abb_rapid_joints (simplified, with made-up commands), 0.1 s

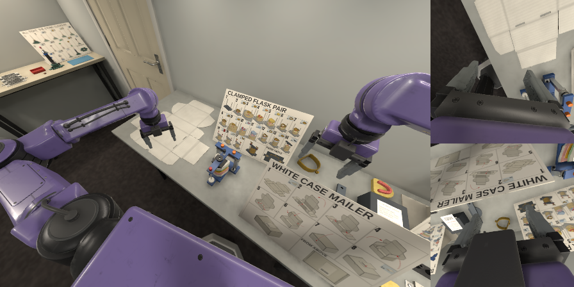R joints 137 46 62 113 -25 -105 -73, 430 -169 317, 0 0 -100, 29 96 0, 94. L joints 79 91 103 120 -52 -112 -68, 401 400 180, 0 0 -100, 72 -69 0, 94. Torso joints 813. Base. Head 23 52. Camera 120 29 672, 57 24 -79, 38 -92 0
T_ROB_R: MoveAbsJ [137.1,46.5,62.2,112.7,-25.2,-105.1,-72.7], v10, fine, tool0;
T_ROB_R: g_MoveTo 93.8;
T_ROB_L: MoveAbsJ [78.9,91.1,102.9,119.9,-52.3,-111.6,-68.4], v10, fine, tool0;
T_ROB_L: g_MoveTo 93.9;
Set_torso [812.8];
Set_base [0.0,0.0,0.0];
Set_head [22.6,51.8];

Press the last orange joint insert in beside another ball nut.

Stop;
